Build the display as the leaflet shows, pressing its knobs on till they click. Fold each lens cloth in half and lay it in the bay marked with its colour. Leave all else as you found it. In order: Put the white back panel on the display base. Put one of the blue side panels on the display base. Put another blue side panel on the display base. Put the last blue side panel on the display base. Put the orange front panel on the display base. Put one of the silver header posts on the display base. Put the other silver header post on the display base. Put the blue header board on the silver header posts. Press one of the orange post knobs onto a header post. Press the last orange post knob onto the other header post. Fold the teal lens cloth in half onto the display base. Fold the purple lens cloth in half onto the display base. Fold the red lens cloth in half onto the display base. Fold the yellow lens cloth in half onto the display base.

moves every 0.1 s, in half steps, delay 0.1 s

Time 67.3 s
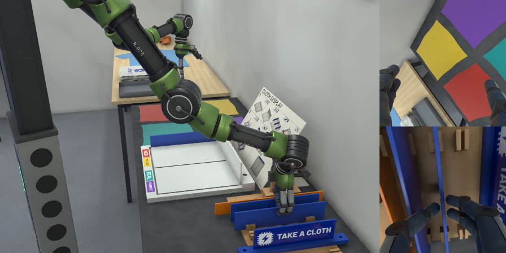C524 R568684493502600492517492402008t500488646i512513646m488513646e492591491 L499628719534587537442550436126t500575645i512426647m488426647e432576645

Rt500506500i500495500m500496500
Rt500501499i500499500m500496500
Rt500505498i500497499m500498499
Rt500514493i500490495m500491496
Rt500522488i500483492m500485493
Rt500524486i500481491m500483492
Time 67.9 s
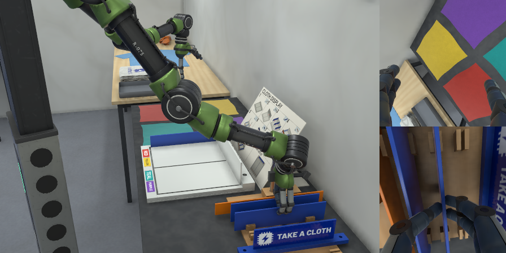C524 R568684493502600492517492402000t500492645i512510647m488510646e492591491 L499628719534587537442550436126t500575645i512426647m488426647e432576645

Ri500481491m500482492
Rt500522487
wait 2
R498480500
R498462500
R496436500
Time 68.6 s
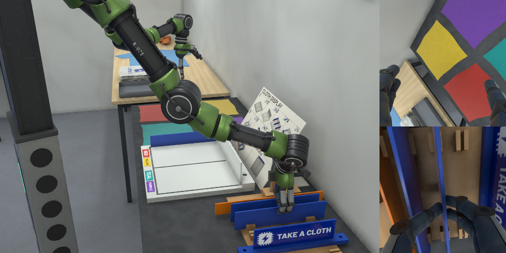C524 R569682493502600492517492402000t500493645i512509646m488509646e492591491 L499628719534587537442550436126t500575645i512426647m488426647e432576644

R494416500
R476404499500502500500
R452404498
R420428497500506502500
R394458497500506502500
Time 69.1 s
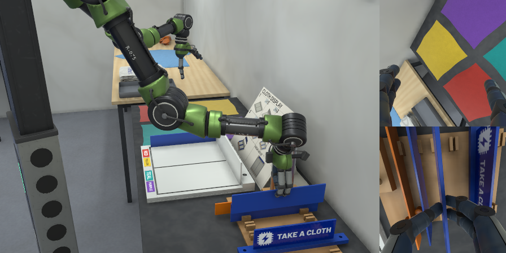C524 R564665493502600492516491402000t500493645i512509646m488509646e482596492 L499628719534587537442550436126t500575645i512426647m488426647e432576644

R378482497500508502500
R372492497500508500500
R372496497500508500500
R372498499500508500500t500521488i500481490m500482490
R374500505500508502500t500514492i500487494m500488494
